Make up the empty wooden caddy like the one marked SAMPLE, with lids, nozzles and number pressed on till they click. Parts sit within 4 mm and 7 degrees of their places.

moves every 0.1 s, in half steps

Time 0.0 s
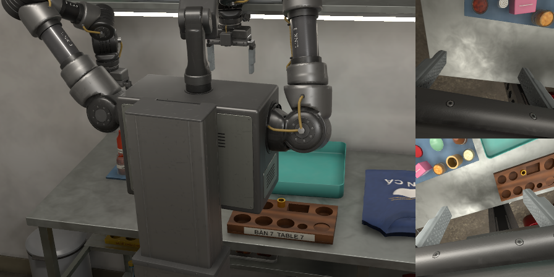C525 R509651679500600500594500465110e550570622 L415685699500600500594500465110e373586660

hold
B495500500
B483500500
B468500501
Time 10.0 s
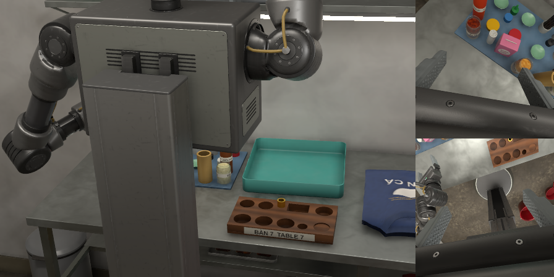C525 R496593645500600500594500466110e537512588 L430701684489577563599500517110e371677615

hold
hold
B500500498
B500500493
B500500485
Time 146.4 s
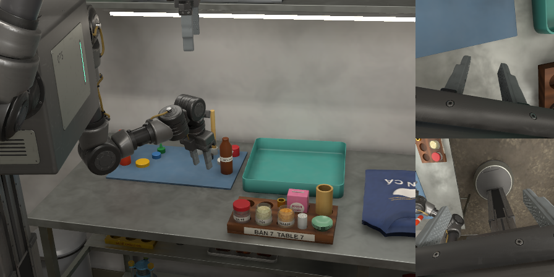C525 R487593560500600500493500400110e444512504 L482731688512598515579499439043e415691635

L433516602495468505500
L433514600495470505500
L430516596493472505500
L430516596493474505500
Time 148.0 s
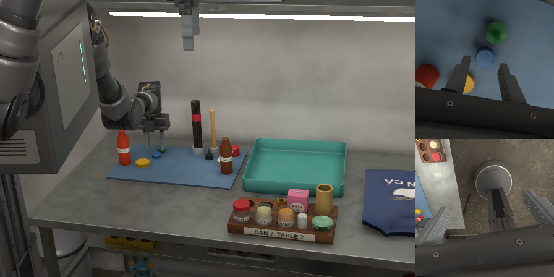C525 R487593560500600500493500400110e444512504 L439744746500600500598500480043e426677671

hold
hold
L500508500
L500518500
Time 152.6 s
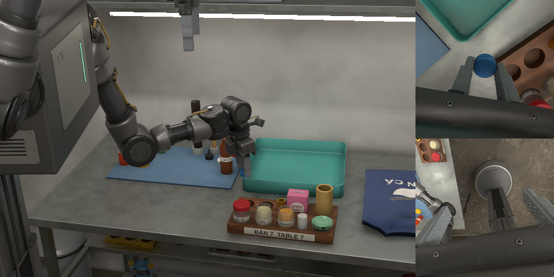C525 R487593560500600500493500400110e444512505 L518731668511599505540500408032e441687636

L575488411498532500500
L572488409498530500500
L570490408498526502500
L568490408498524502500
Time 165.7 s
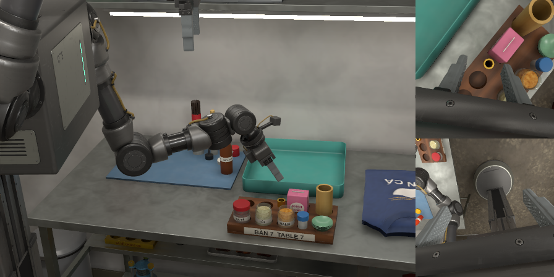C525 R487593560500600500493500400110e444513504 L538722653547587512524500403053e439688625

L445474600499466506500
L443476599499466506500
L441476599499466506500
L443478599497466505500
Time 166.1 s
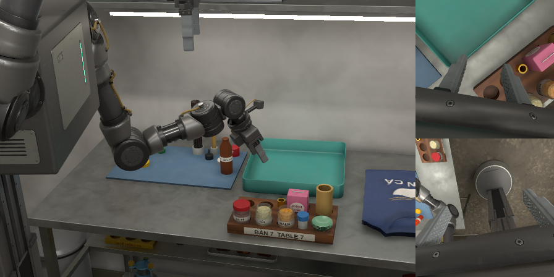C525 R487593560500600500493500400110e444513504 L527717673540589521546500411053e435689634

L441480599497466505500
L441486597497466506500
L441488599499468506500
L441494599497472505500
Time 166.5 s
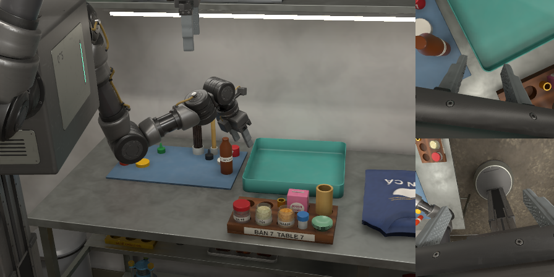C525 R487593560500600500493500400110e444513504 L515714692532591527565500424053e433688643

L444498594496476503500
L448500590498478502500
L456502579499482504500
L464504563499486504500
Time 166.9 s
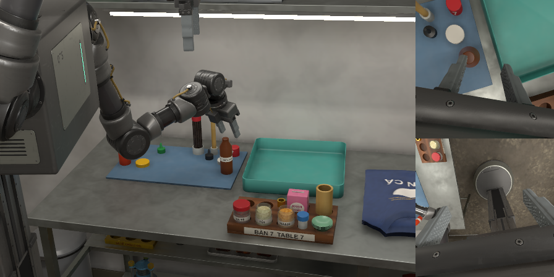C525 R487593560500600500493500400110e444513504 L506714709526592529575500433053e433687647

L475512542498490502500
L485516522
L493514507
hold
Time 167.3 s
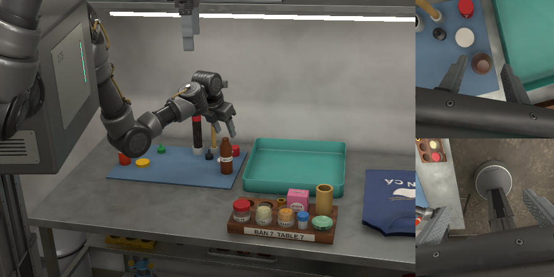C525 R487593560500600500493500400110e444513504 L503717713525592529577500436053e434686648

L500500500500500502500
hold
hold
L500510500
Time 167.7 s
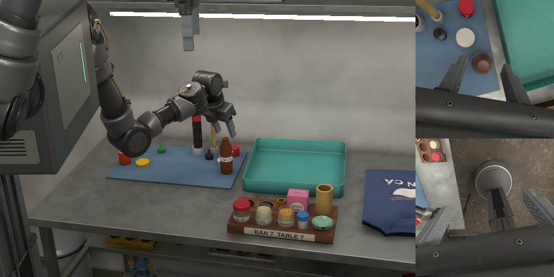C525 R487593560500600500493500400110e444513504 L503717714524593529577501436053e434686649

L500518500
L500530500498500500500
L500538500
L500552500
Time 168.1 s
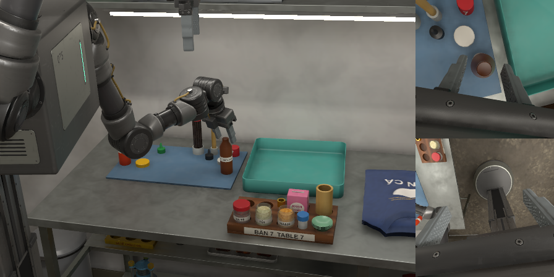C525 R487593560500600500493500400110e444513505 L503723714524593528577500436053e435686647

L500558500
L500554500
L500542498
L500528498
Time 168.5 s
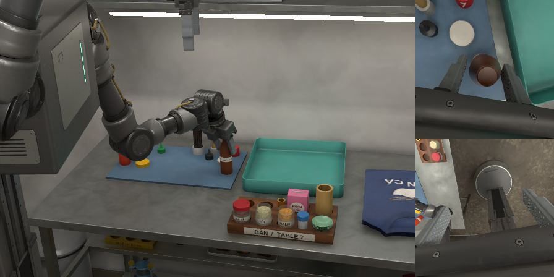C525 R487593560500600500493500400110e444513504 L503733714523593528577500436053e436687643

L500514500
L500506500
hold
hold
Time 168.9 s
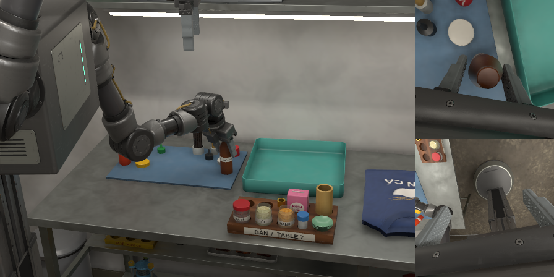C525 R487593560500600500493500400110e444513504 L503735714524593528577500436053e436687643

L498498500500500500488
hold
L500500500
L500500500500500500497
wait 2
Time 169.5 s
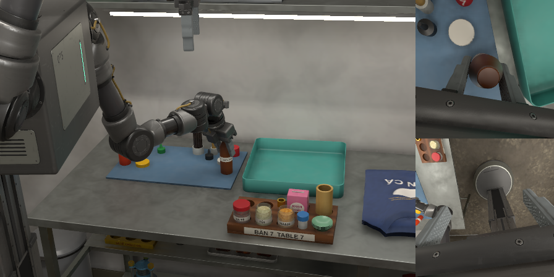C525 R487593560500600500493500400110e444513504 L503735714524593528577500436041e436687643

L500500500500498500508
hold
hold
hold
hold
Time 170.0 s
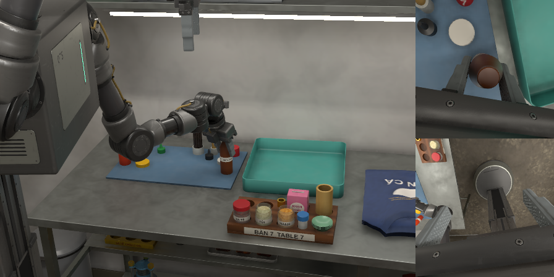C525 R487593560500600500493500400110e444513505 L503735714523593528577500437041e436687643

hold
hold
hold
L501484496500504500500
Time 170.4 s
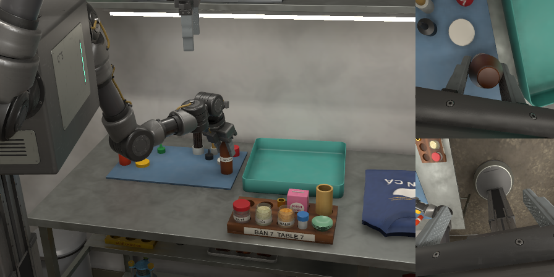C525 R487593560500600500493500400110e444513505 L503735714523593528577500436041e436687643

L500466488500506498500
L502450469502510500500
L503444451502514500500
L504440429500518500500
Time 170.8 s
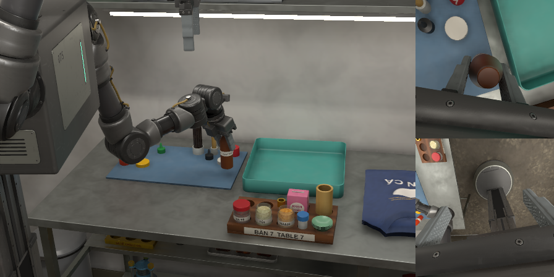C525 R487593560500600500493500400110e444513505 L504725707526593527572500431041e433688642

L508442412500524500500
L516452395500526500500
L523464386500528500500
L528484383498528500500
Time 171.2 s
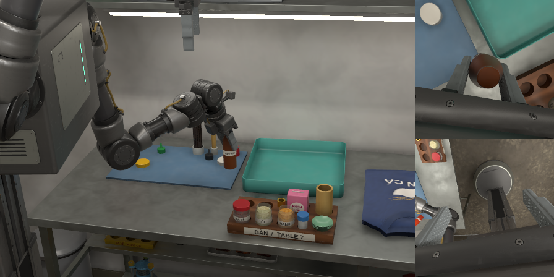C525 R487593560500600500493500400110e444513505 L507716687530593523559501419041e427690638

L532502383498528500500
L537520384498528500500
L537528390500528500500
L535530402500526498500
